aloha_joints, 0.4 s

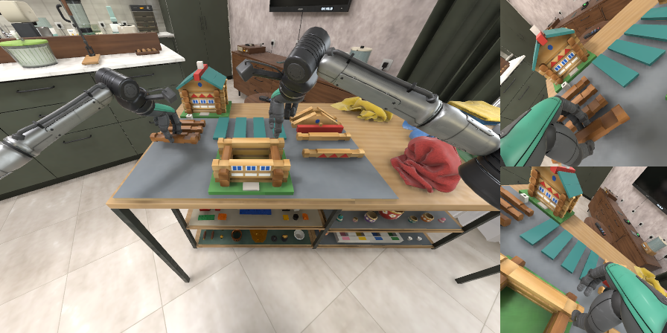R joints 100 32 -71 94 56 -86 57, 625 -75 130, 0 1 -100, 100 0 0, 31, tips 15 24 124, 24 70 126, 6 70 125, -10 41 63, -21 40 57. L joints 86 46 -60 80 61 -70 23, 689 262 65, -1 -1 -100, -99 11 1, 19, tips 15 -30 124, 24 -63 125, 7 -63 125, -10 -40 61, -21 -40 55. Torso joints 154. Base. Head 0 29. Camera 198 0 378, 73 0 -68, 0 -100 0
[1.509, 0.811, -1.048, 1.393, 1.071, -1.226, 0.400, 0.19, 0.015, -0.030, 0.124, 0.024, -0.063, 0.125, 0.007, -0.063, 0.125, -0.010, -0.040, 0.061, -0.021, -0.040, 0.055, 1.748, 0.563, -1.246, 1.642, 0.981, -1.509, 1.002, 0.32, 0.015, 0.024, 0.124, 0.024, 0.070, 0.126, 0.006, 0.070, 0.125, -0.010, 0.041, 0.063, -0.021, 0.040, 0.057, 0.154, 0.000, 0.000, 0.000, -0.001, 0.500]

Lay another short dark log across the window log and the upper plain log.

[1.537, 0.811, -1.005, 1.445, 1.259, -1.263, 0.111, 0.04, 0.016, -0.046, 0.119, 0.022, -0.054, 0.122, 0.006, -0.055, 0.122, -0.010, -0.040, 0.057, -0.021, -0.040, 0.052, 1.692, 0.824, -1.205, 1.708, 1.042, -1.410, 0.832, 0.33, 0.015, 0.024, 0.124, 0.024, 0.070, 0.126, 0.006, 0.070, 0.125, -0.010, 0.041, 0.065, -0.022, 0.040, 0.059, 0.153, 0.000, 0.000, 0.000, -0.004, 0.501]
